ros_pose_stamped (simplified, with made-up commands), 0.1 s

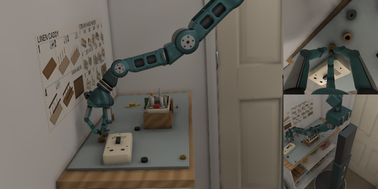R 656 163 59, 9 11 -99, -94 -33 -12, 21, tips 0 -19 152, 16 9 153, -17 10 152. Base. Camera 309 1444 527, 13 -96 -25, -99 -12 -8
pose: {position: {x: 0.6562, y: 0.1630, z: 0.0592}, orientation: {x: -0.817, y: 0.573, z: -0.005, w: 0.068}}
gripper: {position: 0.0214}
thumb: {thumb_x: 0.0000, thumb_y: -0.0192, thumb_z: 0.1520}
index: {index_x: 0.0157, index_y: 0.0091, index_z: 0.1527}
middle: {middle_x: -0.0170, middle_y: 0.0098, middle_z: 0.1523}
base: {forward: 0.0000, left: 0.0000, turn_left: 0.000}

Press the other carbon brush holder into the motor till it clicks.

pose: {position: {x: 0.6563, y: 0.1630, z: 0.0571}, orientation: {x: -0.816, y: 0.573, z: -0.006, w: 0.069}}
gripper: {position: 0.0132}
thumb: {thumb_x: 0.0000, thumb_y: -0.0152, thumb_z: 0.1520}
index: {index_x: 0.0107, index_y: 0.0061, index_z: 0.1527}
middle: {middle_x: -0.0130, middle_y: 0.0078, middle_z: 0.1523}
base: {forward: 0.0001, left: 0.0000, turn_left: 0.000}
